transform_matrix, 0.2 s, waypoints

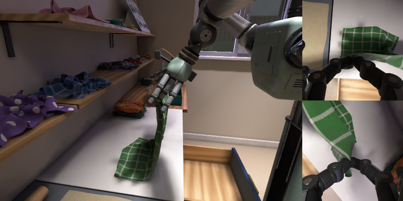R 510 -15 1063, 49 18 -85, 81 -46 37, 0, tips 0 -11 142, 23 89 140, 0 1 146, -23 78 145. L 514 223 1085, 50 0 -86, 1 -100 0, 0, tips 0 10 145, 23 -77 146, 0 -7 147, -23 -78 145. Base. Camera 445 797 1268, 16 -93 -32, -98 -18 2
right matrix: 0.324 0.810 0.489 0.510 0.871 -0.458 0.181 -0.015 0.370 0.367 -0.853 1.063; gripper: 0.000; thumb: 0.000 -0.011 0.142; index: 0.023 0.089 0.140; middle: 0.000 0.001 0.146; ring: -0.023 0.078 0.145
left matrix: 0.863 0.009 0.505 0.514 0.008 -1.000 0.004 0.223 0.505 0.000 -0.863 1.085; gripper: 0.000; thumb: 0.000 0.010 0.145; index: 0.023 -0.077 0.146; middle: 0.000 -0.007 0.147; ring: -0.023 -0.078 0.145
base: 0.000 0.000 0.000

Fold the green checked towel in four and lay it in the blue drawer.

right matrix: 0.339 0.826 0.451 0.492 0.871 -0.457 0.182 -0.015 0.356 0.331 -0.874 1.045; thumb: 0.000 0.014 0.127; index: 0.023 0.090 0.140; middle: 0.000 -0.039 0.109; ring: -0.023 0.078 0.144
left matrix: 0.885 0.004 0.466 0.495 0.003 -1.000 0.002 0.223 0.466 0.000 -0.885 1.068; thumb: 0.000 -0.006 0.137; middle: 0.000 0.020 0.132
